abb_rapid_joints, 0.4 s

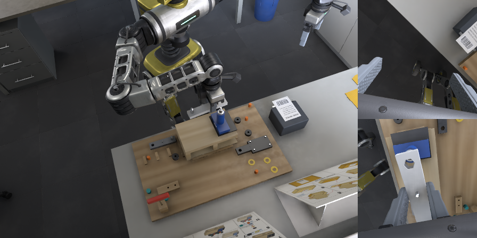R joints 97 41 -84 110 -81 99 -3, 402 -146 280, 0 -1 -100, 95 -30 0, 29. L joints 134 63 -127 97 108 -91 37, 431 364 310, 1 0 -100, 17 -99 0, 110. Torso joints 438. Base. Camera 833 -533 1109, -47 27 -84, 62 78 -10
T_ROB_R: MoveAbsJ [97.2,41.4,-83.9,109.7,-81.1,98.7,-3.2], vmax, fine, tool0;
T_ROB_R: g_MoveTo 29.2;
T_ROB_L: MoveAbsJ [134.1,63.1,-127.4,96.9,108.5,-90.6,37.4], vmax, fine, tool0;
T_ROB_L: g_MoveTo 110.0;
Set_torso [438.3];
Set_base [0.0,0.0,0.0];

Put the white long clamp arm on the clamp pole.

T_ROB_R: MoveAbsJ [94.1,41.8,-85.9,112.2,-84.5,95.6,1.7], vmax, fine, tool0;
T_ROB_R: g_MoveTo 10.1;
T_ROB_L: MoveAbsJ [134.1,63.1,-127.4,96.9,108.4,-90.6,37.4], vmax, fine, tool0;
